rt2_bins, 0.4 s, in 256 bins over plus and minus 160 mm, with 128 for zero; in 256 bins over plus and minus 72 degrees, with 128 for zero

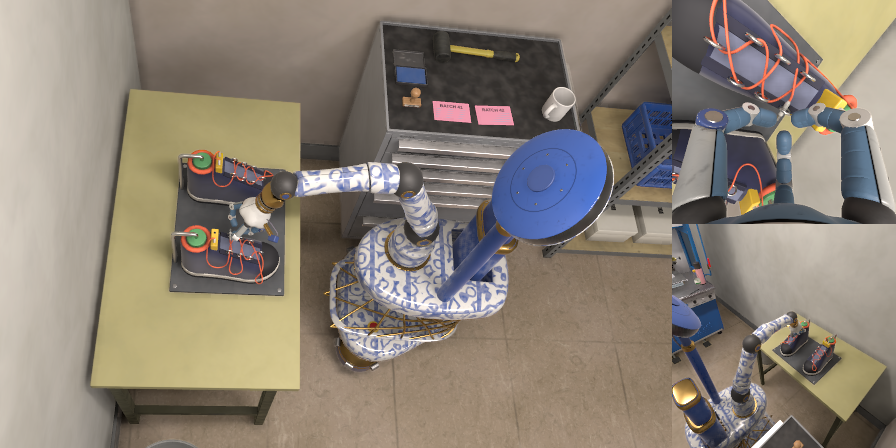R 631 104 187, 45 16 -88, 88 7 47, 19, tips 0 -18 133, 15 9 132, -15 9 132. Base. Camera 627 930 1962, -14 -44 -89, -99 -2 17

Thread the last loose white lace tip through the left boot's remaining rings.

0 129 125 125 158 147 69 220 128 128 128 128 128 128 128 128 128 128 128 128
